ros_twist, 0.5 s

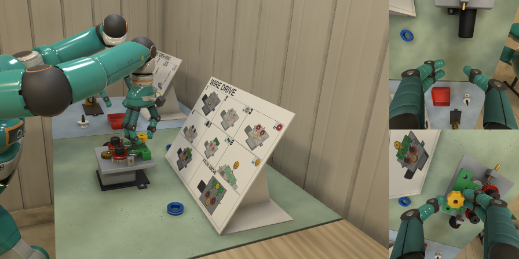R 506 78 119, 0 1 -100, -52 -85 0, 35, tips 0 -27 145, 12 25 146, -12 25 147. L 378 235 169, -1 1 -100, -88 -48 1, 35, tips 0 26 145, 12 -25 147, -12 -26 147. Base. Camera 740 -747 444, -10 94 -33, 99 12 4

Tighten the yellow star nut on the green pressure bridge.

right_twist: {linear: {x: 0.001, y: -0.003, z: 0.000}, angular: {x: 0.00, y: 0.00, z: -0.94}}
right_gripper: {position: 0.024}
right_thumb: {thumb_x: 0.000, thumb_y: 0.017, thumb_z: 0.000}
right_index: {index_x: 0.000, index_y: -0.003, index_z: 0.000}
right_middle: {middle_x: 0.000, middle_y: -0.004, middle_z: -0.001}
left_twist: {linear: {x: 0.000, y: 0.000, z: 0.000}, angular: {x: 0.00, y: 0.00, z: 0.00}}
left_gripper: {position: 0.034}
left_thumb: {thumb_x: 0.000, thumb_y: 0.000, thumb_z: 0.000}
left_index: {index_x: 0.000, index_y: 0.000, index_z: 0.000}
left_middle: {middle_x: 0.000, middle_y: 0.000, middle_z: 0.000}
cmd_vel: {linear: {x: 0.000, y: 0.000}, angular: {z: 0.000}}
